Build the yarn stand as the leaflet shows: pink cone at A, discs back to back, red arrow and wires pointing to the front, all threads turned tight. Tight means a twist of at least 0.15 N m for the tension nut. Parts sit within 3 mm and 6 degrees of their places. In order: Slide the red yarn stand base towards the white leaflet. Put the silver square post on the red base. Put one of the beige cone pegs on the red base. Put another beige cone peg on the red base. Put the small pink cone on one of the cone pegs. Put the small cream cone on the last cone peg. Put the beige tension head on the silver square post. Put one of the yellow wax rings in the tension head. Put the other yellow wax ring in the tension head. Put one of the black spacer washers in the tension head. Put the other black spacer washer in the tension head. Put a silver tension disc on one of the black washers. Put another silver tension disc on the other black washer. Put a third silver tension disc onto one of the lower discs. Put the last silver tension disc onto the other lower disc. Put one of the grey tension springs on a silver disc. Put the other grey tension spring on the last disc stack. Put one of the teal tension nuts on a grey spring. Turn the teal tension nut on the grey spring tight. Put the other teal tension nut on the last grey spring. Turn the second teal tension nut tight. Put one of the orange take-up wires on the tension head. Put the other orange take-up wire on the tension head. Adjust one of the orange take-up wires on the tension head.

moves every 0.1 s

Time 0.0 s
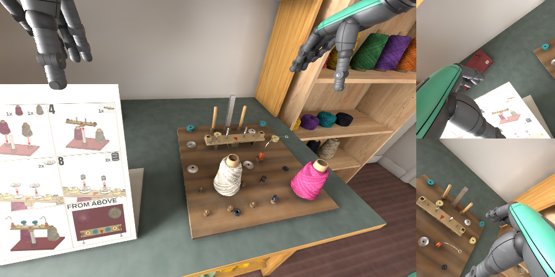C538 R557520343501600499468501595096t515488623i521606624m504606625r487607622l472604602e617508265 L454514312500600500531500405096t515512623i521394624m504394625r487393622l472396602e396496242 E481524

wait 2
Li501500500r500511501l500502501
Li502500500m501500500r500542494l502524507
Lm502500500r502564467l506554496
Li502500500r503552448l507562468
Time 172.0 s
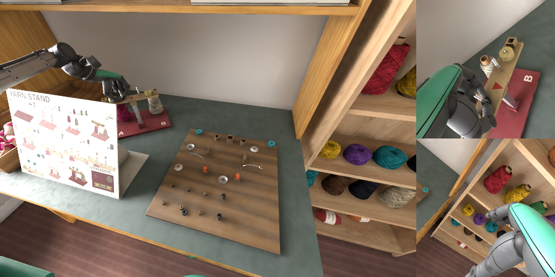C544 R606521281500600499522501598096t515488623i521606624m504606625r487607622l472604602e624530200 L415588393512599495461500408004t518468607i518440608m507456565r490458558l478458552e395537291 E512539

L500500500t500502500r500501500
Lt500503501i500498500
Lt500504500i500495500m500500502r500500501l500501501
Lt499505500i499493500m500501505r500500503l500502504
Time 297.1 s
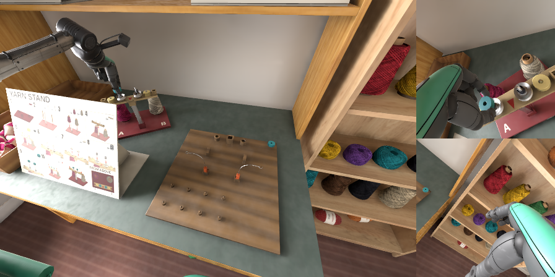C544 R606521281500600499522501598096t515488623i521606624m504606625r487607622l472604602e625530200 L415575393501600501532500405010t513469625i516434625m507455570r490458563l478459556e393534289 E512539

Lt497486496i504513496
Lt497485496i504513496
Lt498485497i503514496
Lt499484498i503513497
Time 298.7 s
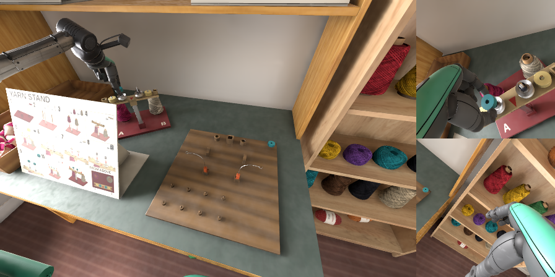C544 R606521281500600499522501598096t515488623i521606624m504606625r487607622l472604602e625530200 L415575393501600501532500405012t515471624i515432625m507455570r490458563l478459556e393534289 E512539

Lt498486497i502515497
hold
Lt497486497i503514497
Lt498486496i504514496
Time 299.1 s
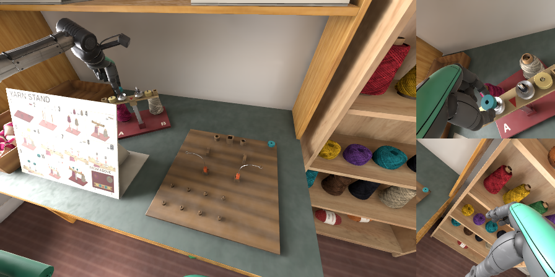C544 R606521281500600499522501598096t515488623i521606624m504606625r487607622l472604602e625530200 L415575393501600501532500405011t513470624i516433625m507455570r490458563l478459556e393534289 E512539

Lt497485497i504515496
Lt498484497i505515496
Lt498483497i503516496
Lt500483497i502516496
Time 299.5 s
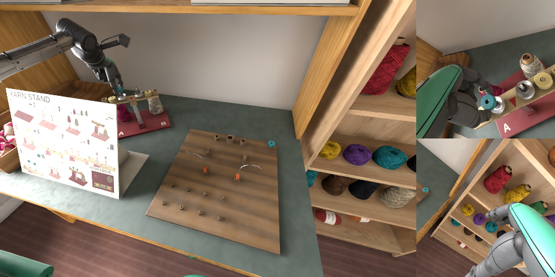C544 R606521281500600499522501598096t515488623i521606624m504606625r487607622l472604602e625530200 L415575393501600501532500405007t506467624i524435625m507455570r490458563l478459556e393534289 E512539

Lt502483498
Lt497498500i503503500
Lt497501500i504499500
Lt497503500i505498500
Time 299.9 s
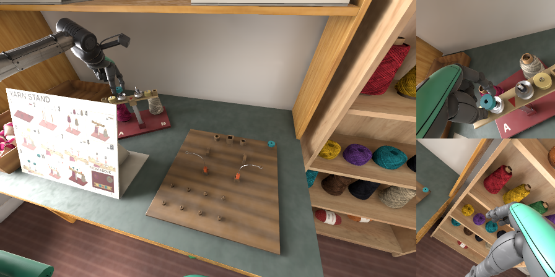C544 R606521281500600499522501598096t515488623i521606624m504606625r487607622l472604602e625530200 L415575393501600501532500405003t499465624i529438626m507455570r490458563l478459556e393534289 E512539

Lt500504500i501496499
Lt506507500i495493500
Lt513508500i488492500
Lt515507500i485494500
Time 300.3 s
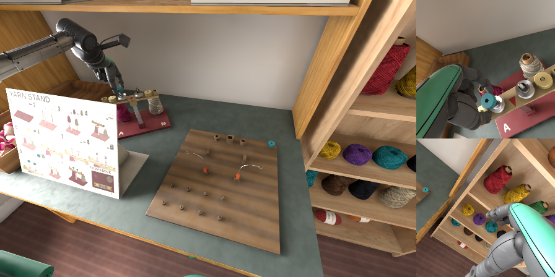C544 R606521281500600499522501598096t515488623i521606624m504606625r487607622l472604602e625530200 L415575393501600501532500405014t507472625i523430625m507455570r490458563l478459556e393534289 E512539

Lt511502500i489500500
Lt506494499i495507499
Lt503487498i500514498
Lt501485497i501515497
